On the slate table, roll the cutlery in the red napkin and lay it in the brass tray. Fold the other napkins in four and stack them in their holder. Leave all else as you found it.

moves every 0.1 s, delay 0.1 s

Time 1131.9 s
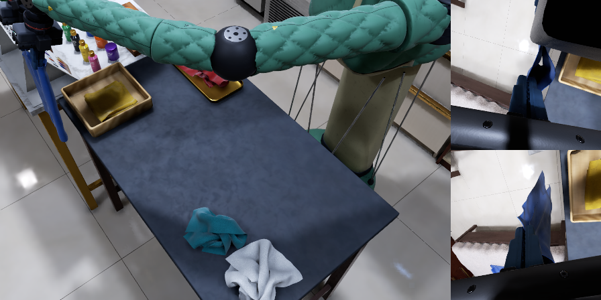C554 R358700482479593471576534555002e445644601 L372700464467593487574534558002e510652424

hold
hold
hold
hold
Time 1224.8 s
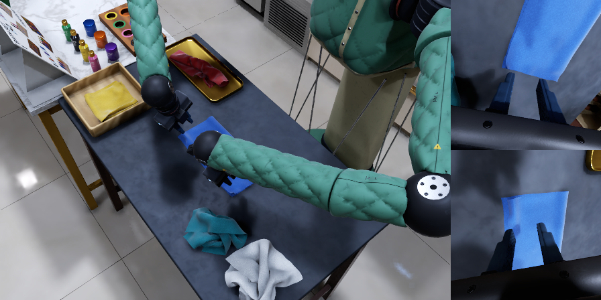C554 R471757456526595519557469576032e442671567 L509757411525595519557470576032e597661339

R508493488492483503500 L513493508492483502500e506495498
R509494487492483503500 L513494508492483503500e505494498
R509496487493483502500 L513496508493483503500
R509496486493483502503 L512496508494483502503
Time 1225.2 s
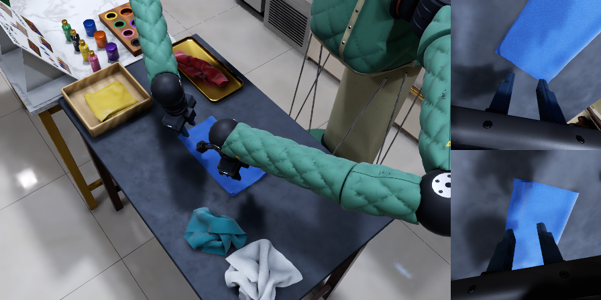C554 R474755450518597514537481591032e442670563 L514756414517598513537482591032e602658337

R510496484494482503500 L511497508495482502500
R513499482495482503500 L512499508495482502500
R515499480495482502500 L512499508495482502500
R517500479495482502500 L512500508496482502500
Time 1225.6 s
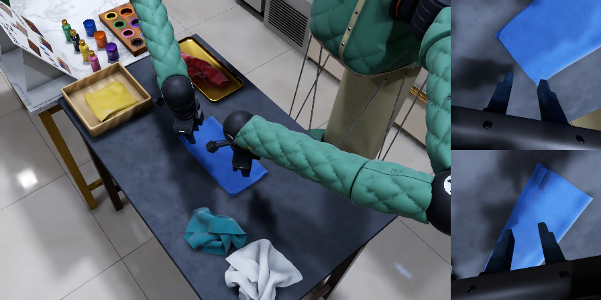C554 R479754442511599510512489599035e443670555 L519755416511599509512490599035e605658336

R518501478496482503500 L511501509496482503500e502502499
R521503475497481503500 L511502509497481503500e502502499
R522503474497482503500e508502463 L511502508497481502500
R524504473497482502500e509504464 L511503507498482502500
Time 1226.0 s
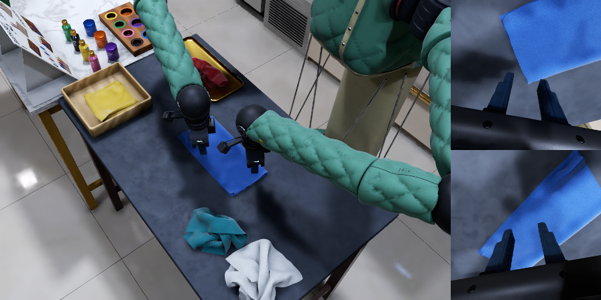C554 R488756431505600507483494598035e445671543 L524756420505600506482495598035e608658336

R526505471497481502500e511505461 L510504508498482503500
R527508470498481503500 L510506509498481503500
R527508470499482503500 L509506508499481502500
R527508471499483502500 L509507508500483502500
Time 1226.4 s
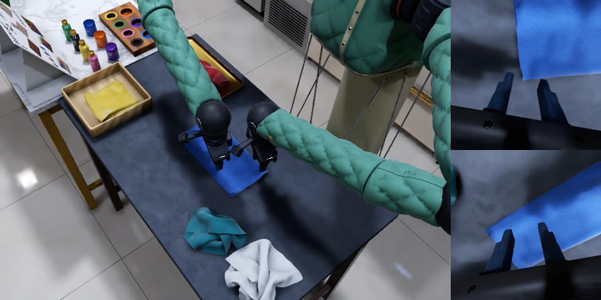C554 R497758419500600505460496591035e450672527 L527759422500600504459496591035e610661335

R525508473499484501500 L508508508500485502500
R520506479500487501500 L506506506500488501500
R514504486500492501500 L504503504500491501500
R508502493500496501500 L503501503
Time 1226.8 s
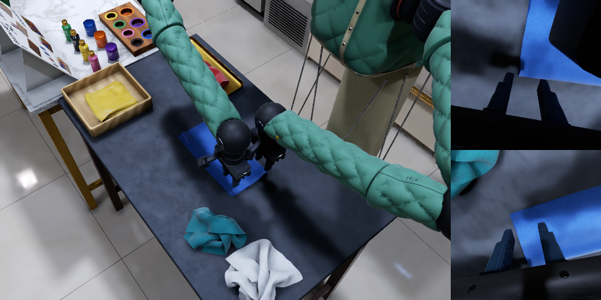C554 R507762408497600505441494581035e455674515 L530762424497600504442495581035e612665335

hold
L500499502
R500498502499500500500
hold
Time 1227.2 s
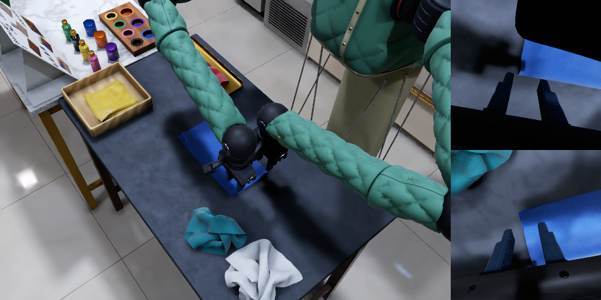C554 R508763407497600505440494580035e455674514 L530762425497600504440495580035e612666335

hold
R500501501 L501501501
R500505501 L501505501
R500511502 L500511501
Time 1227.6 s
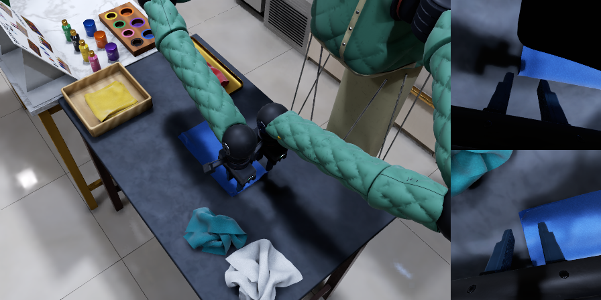C554 R508763407497600504440495580035e455675514 L531763424497600504440495580035e612666335

R500515503 L500516501
R500520503 L500520501
R501521502 L500521501500499500500e492509503
R501517502 L500517502e493507502
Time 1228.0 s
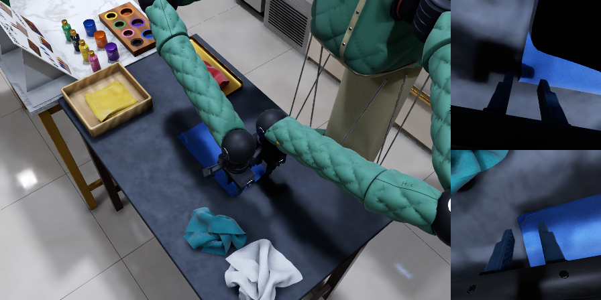C554 R508771407497600504440495580035e456679513 L530771424497600504440495580035e610670336

R500510502500500500500 L501510502e496507502
R500506501 L501506502
R501504501 L500504501
R501503501 L500503501
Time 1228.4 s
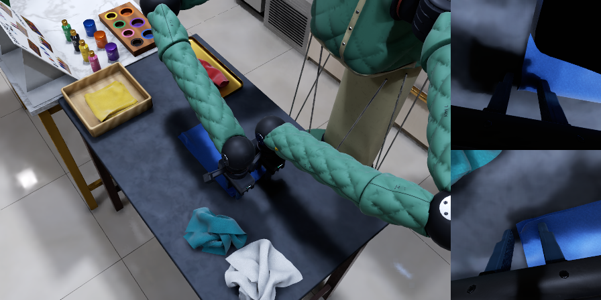C554 R508776408497600505440494580035e457682513 L530776424497600504439495579035e609672336

R500501501 L500501501
hold
R500500501500500500497 L501500501500500500496
R500500502 L500500502
